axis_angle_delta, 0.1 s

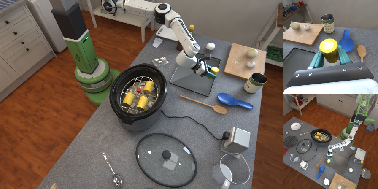R 1089 -242 143, 85 20 -49, 26 -96 5, 46. Base. Camera 916 -1010 886, -21 53 -82, 94 33 -3

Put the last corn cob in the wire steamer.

position: -2.8 -3.1 5.0; rotation: -0.84 0.32 0.44 8.6; gripper: 4.0
base: 0.0 0.0 0.0
